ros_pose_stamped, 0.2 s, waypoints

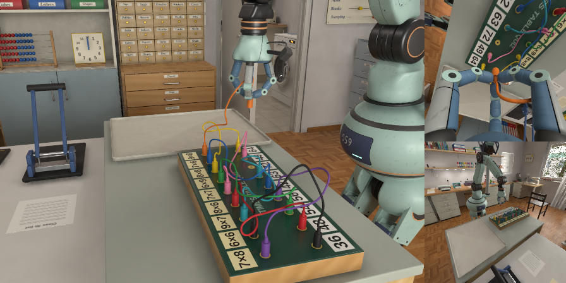R 452 77 215, 1 -2 -100, 100 4 1, 8, tips 0 -12 132, 12 6 132, -9 6 131. Base. Camera 758 869 436, -24 -90 -37, -97 26 0
pose: {position: {x: 0.4522, y: 0.0769, z: 0.2155}, orientation: {x: 0.694, y: 0.720, z: -0.004, w: 0.009}}
gripper: {position: 0.0083}
thumb: {thumb_x: 0.0000, thumb_y: -0.0123, thumb_z: 0.1324}
index: {index_x: 0.0117, index_y: 0.0063, index_z: 0.1319}
middle: {middle_x: -0.0091, middle_y: 0.0059, middle_z: 0.1314}
base: {forward: 0.0000, left: 0.0000, turn_left: 0.000}

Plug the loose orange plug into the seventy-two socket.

pose: {position: {x: 0.4563, y: 0.0925, z: 0.2155}, orientation: {x: 0.715, y: 0.699, z: -0.001, w: 0.007}}
gripper: {position: 0.0000}
thumb: {thumb_x: 0.0000, thumb_y: -0.0057, thumb_z: 0.1276}
index: {index_x: 0.0034, index_y: 0.0014, index_z: 0.1262}
middle: {middle_x: -0.0013, middle_y: 0.0014, middle_z: 0.1258}
base: {forward: 0.0000, left: 0.0002, turn_left: 0.000}
